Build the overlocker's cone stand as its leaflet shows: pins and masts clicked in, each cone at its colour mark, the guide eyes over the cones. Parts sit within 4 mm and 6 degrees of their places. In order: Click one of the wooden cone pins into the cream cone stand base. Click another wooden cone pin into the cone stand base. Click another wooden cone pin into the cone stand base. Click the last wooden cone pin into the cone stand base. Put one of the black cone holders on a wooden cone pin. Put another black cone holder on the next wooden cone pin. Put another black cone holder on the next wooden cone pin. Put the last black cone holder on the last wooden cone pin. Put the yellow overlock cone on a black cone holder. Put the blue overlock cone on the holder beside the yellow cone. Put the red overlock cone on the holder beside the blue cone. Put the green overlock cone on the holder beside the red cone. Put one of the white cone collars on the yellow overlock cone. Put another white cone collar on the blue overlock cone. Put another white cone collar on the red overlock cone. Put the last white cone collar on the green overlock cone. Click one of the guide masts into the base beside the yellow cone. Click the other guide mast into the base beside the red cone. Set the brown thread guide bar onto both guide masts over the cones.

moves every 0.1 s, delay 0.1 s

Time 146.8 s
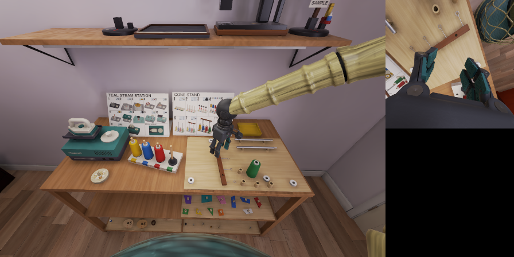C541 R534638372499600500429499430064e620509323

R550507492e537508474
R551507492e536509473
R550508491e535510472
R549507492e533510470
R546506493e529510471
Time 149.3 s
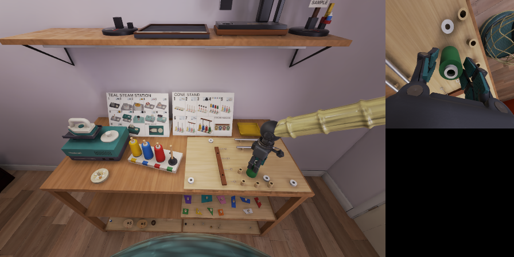C541 R581659365500600499429500430048e651524304

hold
hold
R499489500
R496477500
R487467502e497485493
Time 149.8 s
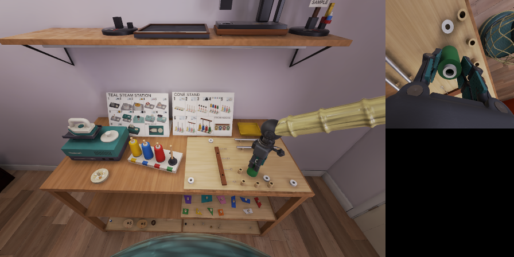C541 R580656365500600499429500430045e651523303

R476463506e490483500
R466466509e481481509
R459472510e475482517
R455477511e471484521
R453482511e468487524
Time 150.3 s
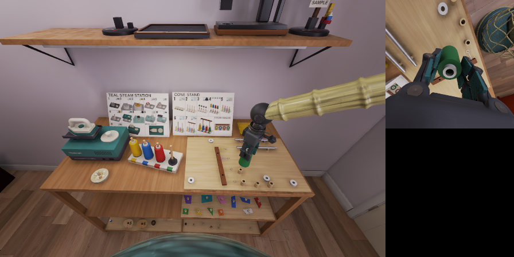C541 R564639369501600499429500430045e643514305

R452486511e467489524
R452487511e466490524
R451487512e465492523
R451488512e464493522
R451489511e464495521
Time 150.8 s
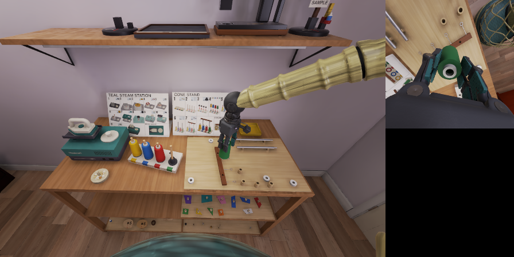C541 R536631375501600499429500430045e623507319

R451488511e464495520
R452488512e464496519
R452488512e463497517
R451489511e463498516
R451489511e462499515
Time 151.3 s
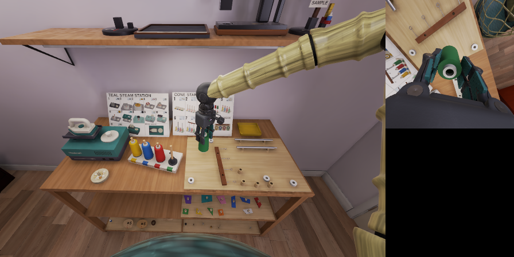C541 R509625381500600499429499430045e602504330

R451488512e462500514
R451488511e463501513
R456490510e466501511
R463492509e471502508
R474494506
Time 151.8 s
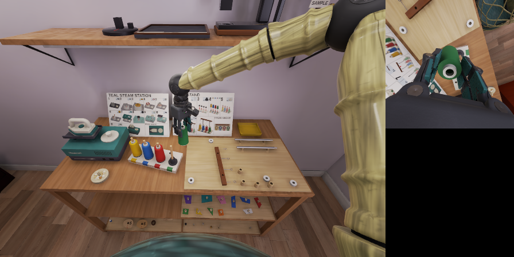C541 R483619386500600498429499430045e581505338

R484496503
R490496502
R494498501
R496499501
hold
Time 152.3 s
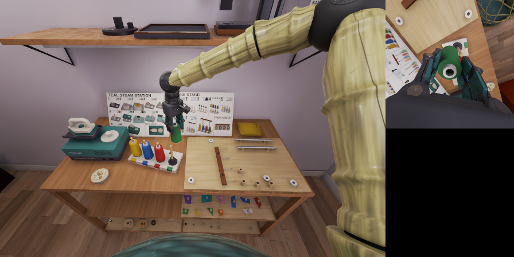C541 R476617388500600499429499430045e573505339

R499499500
hold
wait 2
R495499493
R490500486
R487505481e493498500
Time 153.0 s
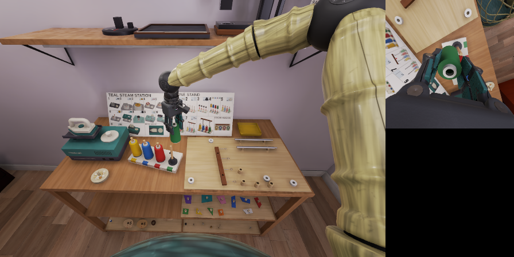C541 R475617387500600499429499430045e572505339

R486512480
R491525488500500501500
R496535496
R499540499e492520513
R500540500e492521513
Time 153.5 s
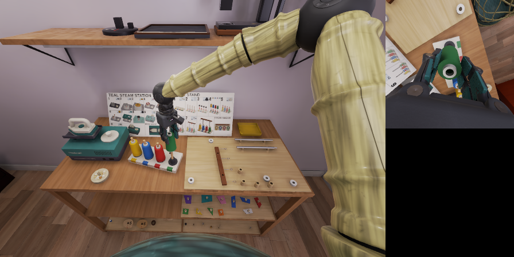C541 R469627379499600499429499430045e566507341

R500535500e492518511
R499529500500500500500
R499521499
R500514499
R501511500
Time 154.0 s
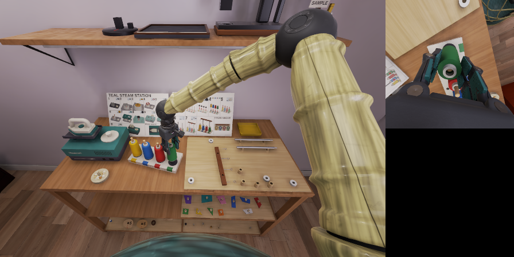C541 R469646379499600498429498430045e562516347

R500513500
R499514500
R499514500500500500519
R500508500
Re501503501
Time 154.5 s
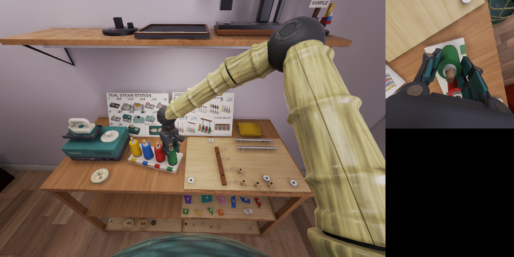C541 R469653379499600498429498430049e559520348

R500500499
hold
hold
hold
hold
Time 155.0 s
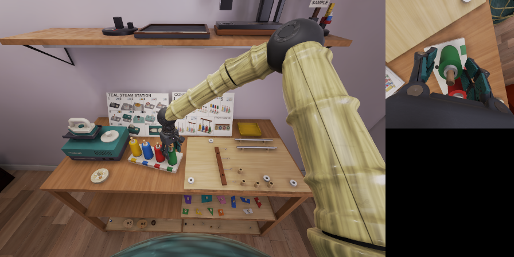C541 R469654379499600498429498430064e559520349

R500488500
R500477499500500500497
R504467495500502500500e513481490
R511466488500506500494e517477486
R522483479500511500500e517475484
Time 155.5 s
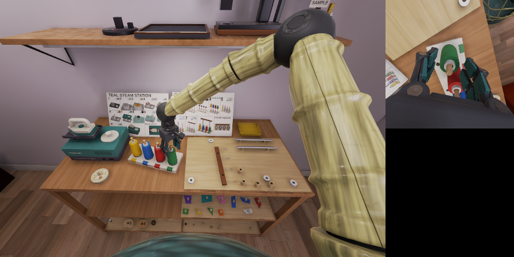C541 R470645378499600499428498430061e562515346

R531504469500515499494e514478486
R533515468500517499500
R531518470500518499496
R529521472500518499500e497486491
R527526473500518499500e492491495
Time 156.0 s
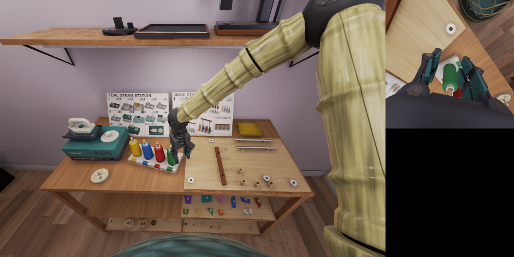C541 R485646364499600500412499453046e568502338

R523533478500518499500e482498500
R517538484500516499500
R510533491500512500500
R504523496500507500500
R501511499500503499500
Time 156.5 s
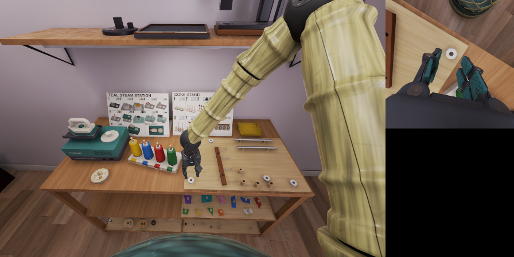C541 R496663353500600500402500482046e557502338

R500503500
R500500500
hold
hold
R498505499
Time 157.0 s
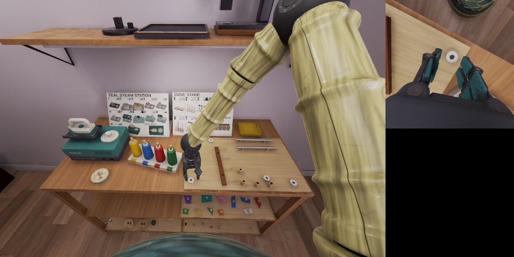C541 R496667353500600500401500485046e554503339

R497512497e492507505
R497517498
R499519499
R500517499
R499512500
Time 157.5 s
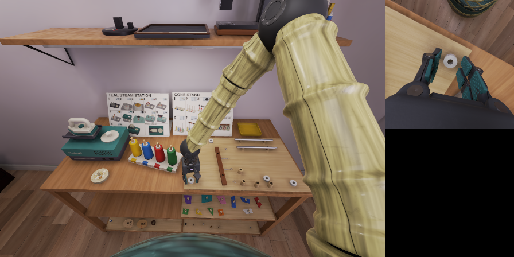C541 R495675352500600500401500485046e549507342

R500507500
hold
hold
R500499500500500501471
hold
